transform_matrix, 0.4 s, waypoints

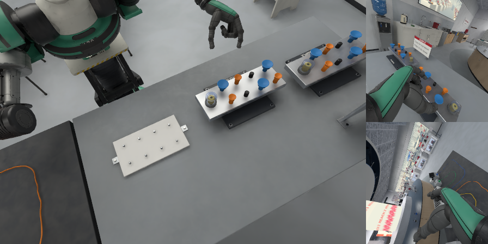R 424 -485 493, 95 -30 10, -26 -91 -32, 96, tips 15 -12 123, 21 106 124, 4 106 125, -13 107 122, -28 104 102. L 478 374 200, 64 -43 -64, -57 -82 -1, 47, tips 15 -4 124, 15 -89 125, 6 -43 74, -10 -41 65, -21 -39 59. Base. Camera 850 22 665, -41 17 -90, 53 85 -8
right matrix: -0.184 -0.258 0.948 0.424 -0.276 -0.913 -0.302 -0.485 0.943 -0.317 0.097 0.493; gripper: 0.096; thumb: 0.015 -0.012 0.123; index: 0.021 0.106 0.124; middle: 0.004 0.106 0.125; ring: -0.013 0.107 0.122; little: -0.028 0.104 0.102
left matrix: 0.518 -0.568 0.639 0.478 -0.368 -0.823 -0.433 0.374 0.772 -0.011 -0.636 0.200; gripper: 0.047; thumb: 0.015 -0.004 0.124; index: 0.015 -0.089 0.125; middle: 0.006 -0.043 0.074; ring: -0.010 -0.041 0.065; little: -0.021 -0.039 0.059
base: 0.000 0.000 0.000

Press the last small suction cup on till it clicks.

right matrix: -0.184 -0.258 0.949 0.424 -0.276 -0.913 -0.302 -0.485 0.943 -0.317 0.097 0.493
left matrix: 0.518 -0.570 0.638 0.473 -0.369 -0.821 -0.435 0.372 0.772 -0.011 -0.636 0.204; thumb: 0.015 -0.004 0.125; middle: 0.006 -0.043 0.075; ring: -0.010 -0.040 0.066
